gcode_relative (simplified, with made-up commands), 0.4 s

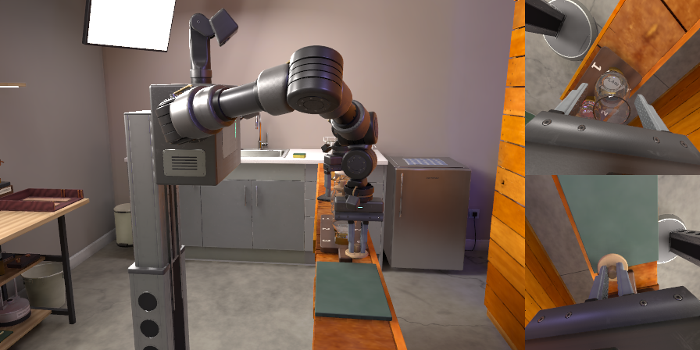R 496 -262 1060, 0 0 -100, -100 1 0, 15. L 476 102 1110, 0 0 -100, 91 41 0, 84. Base. Camera 399 -1245 1431, -13 97 -19, 99 13 -1

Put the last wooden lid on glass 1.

T1 G91 G1 X-2.9 Y39.1 Z80.2 A0.0 B0.0 C0.0 S0.4
T2 G91 G1 X-6.1 Y30.1 Z74.0
